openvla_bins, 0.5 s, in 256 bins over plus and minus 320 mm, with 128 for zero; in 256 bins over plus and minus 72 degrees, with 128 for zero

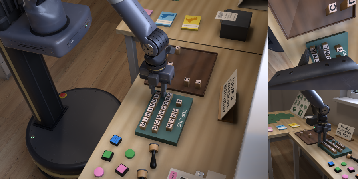R 87 8 1134, 11 69 72, 92 21 -34, 30. Base. Camera 869, -10 -69 -72

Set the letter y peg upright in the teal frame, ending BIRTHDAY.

115 105 115 128 128 128 162 128 128 128
